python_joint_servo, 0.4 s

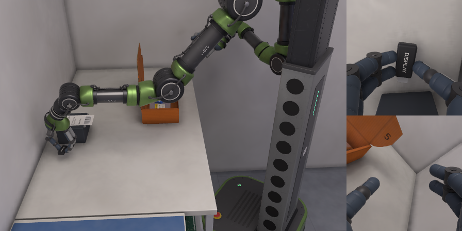R joints 22 -15 127 56 -107 -26, 460 -141 210, 71 69 -13, 50 -37 79, 65, tips 0 -42 146, 12 41 147, -12 41 147. L joints 45 34 61 14 -59 158, 558 664 56, -2 -1 -100, 90 44 -2, 20, tips 0 19 144, 12 -17 146, -12 -18 146. Torso joints 653. Base. Camera -413 1327 892, 48 -69 -54, -83 -56 -2
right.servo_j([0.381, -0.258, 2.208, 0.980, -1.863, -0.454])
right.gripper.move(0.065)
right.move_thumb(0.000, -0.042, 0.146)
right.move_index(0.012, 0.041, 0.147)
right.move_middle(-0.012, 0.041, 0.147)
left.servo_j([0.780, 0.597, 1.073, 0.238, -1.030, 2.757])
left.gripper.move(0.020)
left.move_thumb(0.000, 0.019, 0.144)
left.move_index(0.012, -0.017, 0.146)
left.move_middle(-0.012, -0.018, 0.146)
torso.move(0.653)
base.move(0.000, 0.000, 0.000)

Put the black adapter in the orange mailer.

right.gripper.move(0.066)
left.servo_j([0.800, 0.272, 1.665, 0.204, -1.298, 2.832])
left.gripper.move(0.005)
left.move_thumb(0.000, 0.013, 0.142)
left.move_index(0.012, -0.013, 0.144)
left.move_middle(-0.012, -0.012, 0.145)
